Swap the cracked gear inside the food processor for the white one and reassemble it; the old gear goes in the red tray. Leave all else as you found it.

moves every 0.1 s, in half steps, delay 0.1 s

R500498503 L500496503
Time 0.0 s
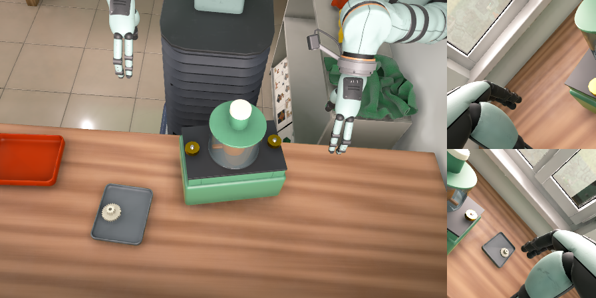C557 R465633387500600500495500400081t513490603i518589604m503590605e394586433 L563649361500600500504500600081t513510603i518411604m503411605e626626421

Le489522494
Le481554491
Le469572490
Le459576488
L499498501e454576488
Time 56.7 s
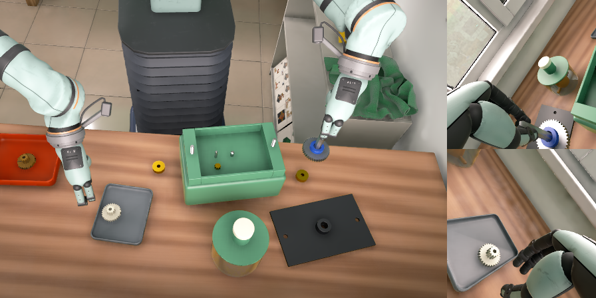C557 R449680337500600501522501402026t513520605i518558605m503558605e387609397 L555640352501600500529499596000t513470605i513451605m505463553e590641424

R532510484
R510504496
hold
hold
R499498501
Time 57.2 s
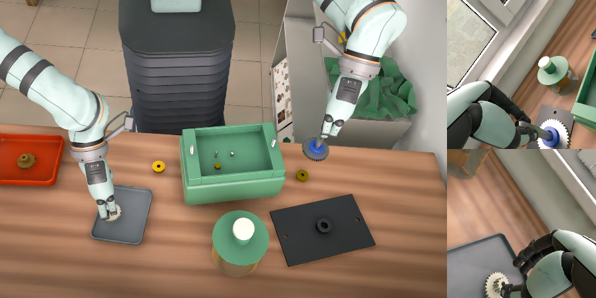C557 R456682334500600500522500402026t513520605i518558605m503558605e391611394 L555640352501600500529500596000t513470605i513451605m505463553e590641424

R499506501
R494524503
R491534502497500500500t500505500i500495500m500495500
R494530503
R500520503t500505500i500495500m500495500
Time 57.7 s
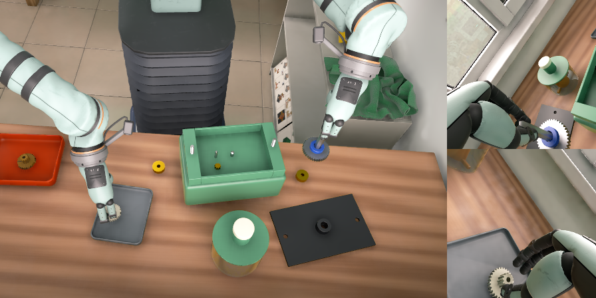C557 R455688333500600499522499402021t513522605i518556605m503556605e391615394 L556640352500600500529499596000t513470605i513451605m505463553e590641424

R500510503t500505500i500495500m500495500
R500502503t499505500i500495500m500495500
Rt499505500i500495500m500495500
R500498503t499500500i500499500m500494500
Rt500503499i500498499m500499499
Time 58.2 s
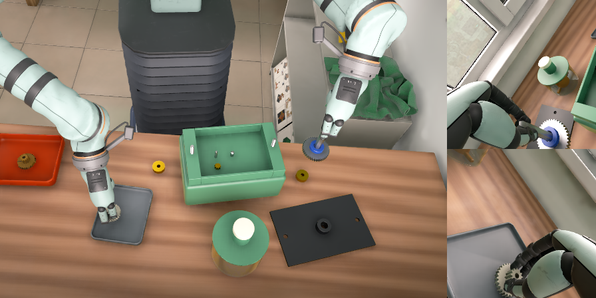C557 R455690333500600499522499402010t512527605i518550606m503549606e392616394 L556640352500600500529500596000t513470605i513451605m505463553e590641424

Rt501508497i499495498m500499498
R499488501m500500499
R499470501t501507498
R510452508500498500500i500496499
R530438518500492500500m500498499
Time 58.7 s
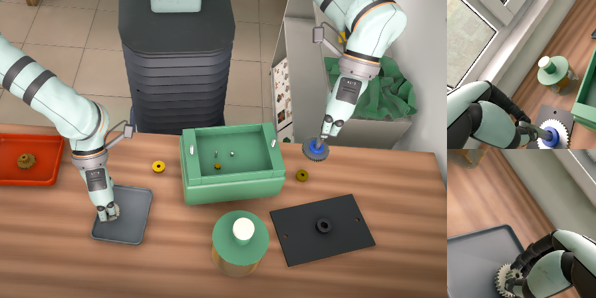C557 R455687333500600499522499403009t513528604i517550605m503549605e391613394 L555640352500600500529499596000t513470605i513451605m505463553e590641424

R551432526500486500500
R566434531500484500500
R578434535501482499500
R580434538501482499500
R579436539500482500500
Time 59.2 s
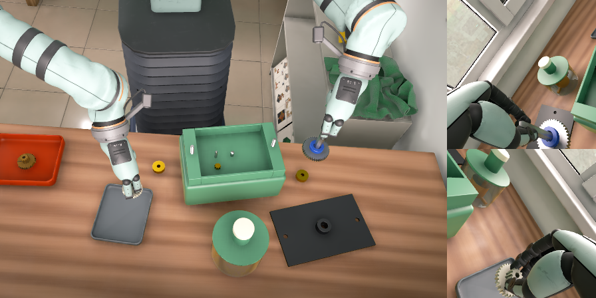C557 R472669341500600500536499407009t513529604i518550606m503549605e398603392 L556640352501600500529499596000t513470605i513451605m505463553e590641424

R578436538500480500500i500495498
R579438539500480500500
R582448539500480500500
R582470539501480499500t500507498i499495498m501498499
R583506541501478499500
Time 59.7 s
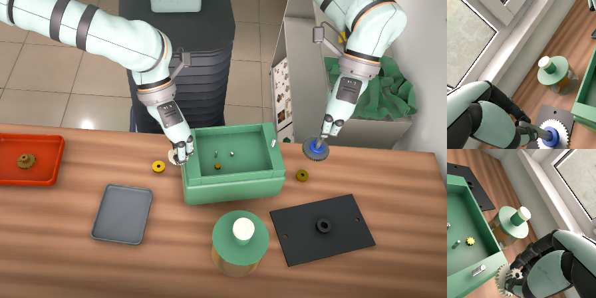C557 R494654351500600500552500415008t513529604i518550605m503549605e412596390 L556640352501600500529499596000t513470605i513451605m505463553e590641424

R572532534500482500500
R546540523500488500500t501508498i499494499
R521530514m500497499
R504514507i500494498
hold
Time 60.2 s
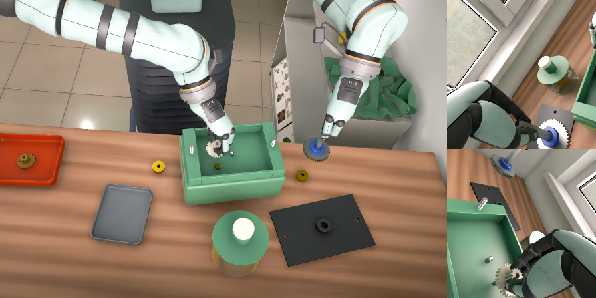C557 R508662357499600500562501421009t512529604i517550606m504549605e422601388 L556640352500600500529499596000t513470605i513451605m505463553e590641424

hold
hold
R499496501500500497500
R499498501499500493500
R496500501499500493500
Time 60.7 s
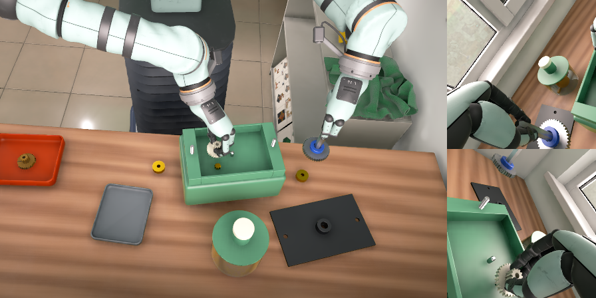C557 R508662357501600500562499421008t512528604i518549605m504549605e421602388 L556640352500600500529500596000t513470605i513451605m505463553e590641424

R496504501
R497508503
R499508501
R499508501
R497508503
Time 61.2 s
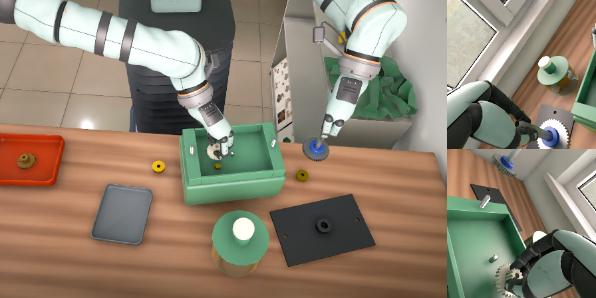C557 R508665357503600500562498421008t512528604i518549605m504549605e420604388 L556640352500600500529500596000t513470605i513451605m505463553e590641424

R497508503
R499508501
R499508501
R498508504
R498508504
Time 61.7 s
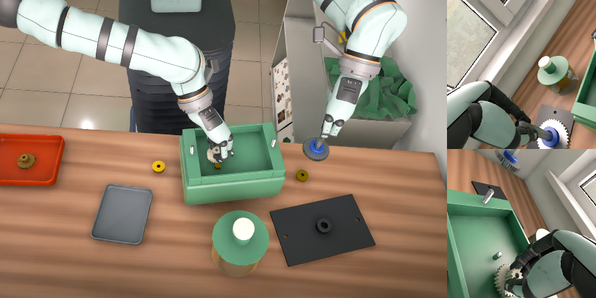C557 R508668357504600500562498421008t513528605i518549605m504549605e421606387 L556640352500600500529500596000t513470605i513451605m505463553e590641424

R499506501
hold
hold
Rt501507498i499496499m500499500
Rt500502500i500499500
Rt500499500i500501500m500501500
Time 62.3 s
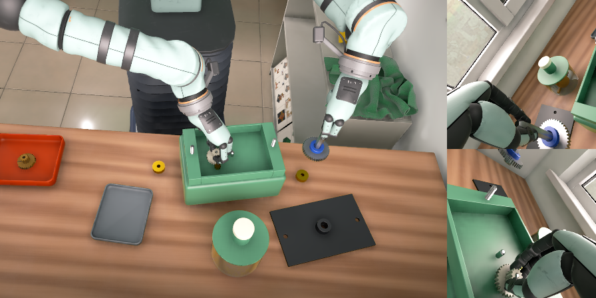C557 R508669357504600500562498421009t513528605i518550605m503549605e421606387 L556640352500600500529500596000t513470605i513451605m505463553e590641424

Rt500499500i500501500
Rt500498500i500502500m500502500
Rt500498500i500502500m500503500
Rt500495500i500505500m500506500
hold
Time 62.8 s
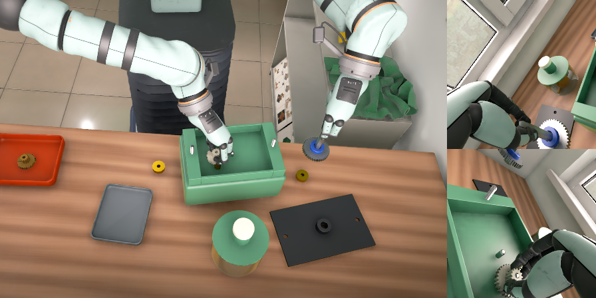C557 R508669357503600500562498421014t512525605i518552605m503551605e421606387 L556640352500600500529500596000t513470605i513451605m505463553e590641424

Rt500497500m500504500
hold
R497494503
R497474503
R494452503t501499500i500502500m500502500
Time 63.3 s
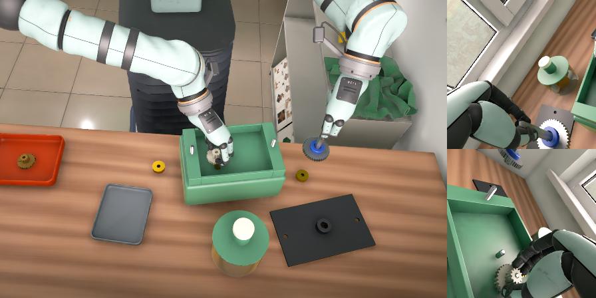C557 R508667357504600500562498421022t512522605i518556605m503556605e420605387 L556640352500600500529499596000t513470605i513451605m505463553e590641424

R475444499t501494500i500507500m500506500
R449446495m500506500 L494494503
R427456494500498503500 L474496507
R411464492 L450500510
R406470489 L427502515e474508483
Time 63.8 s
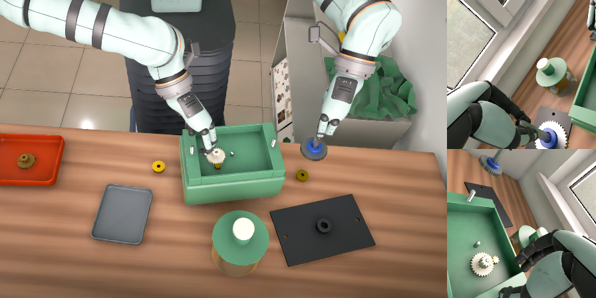C557 R494655355503600500562498422034t513516605i518563605m503563605e406597391 L551640353501600500529500596000t513470605i513451605m505463553e589641423

R404472487500500503500 L411502519e466508477
R404472490 L406506518
R411474492500498503500 L406510518499500501500
R431478493 L409512518
R452484495501500501500 L414516519e456512475
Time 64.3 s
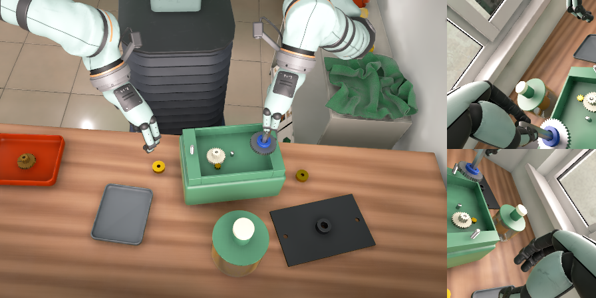C557 R470649352501600499563498423034t513516605i518563605m503563605e387593400 L525644357501600500529500596000t513470605i513451605m505463553e580642417

R476490497 L440520514
L467522508
L487514506
L498502504
hold
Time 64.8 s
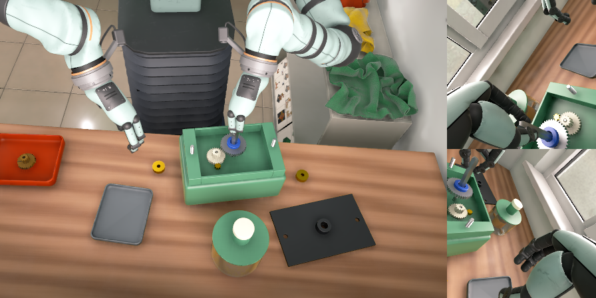C557 R467648351501600500563499422034t513516605i518563605m503563605e385593401 L516649358500600500529500596000t513470605i513451605m505463553e575645415

hold
hold
hold
hold
L503496503
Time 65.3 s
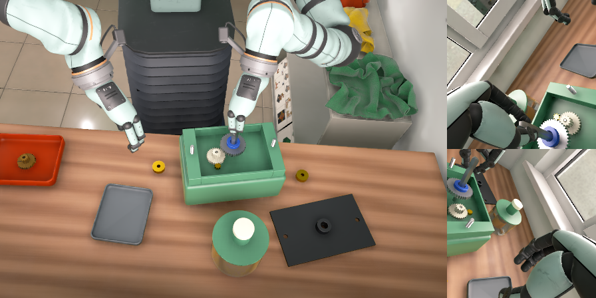C557 R467648351501600500563499422034t513516605i518563605m503563605e385593401 L516649358500600500529500596000t513470605i513451605m505463553e575645415

hold
hold
hold
L500496503499500499500
L499496501496500496500
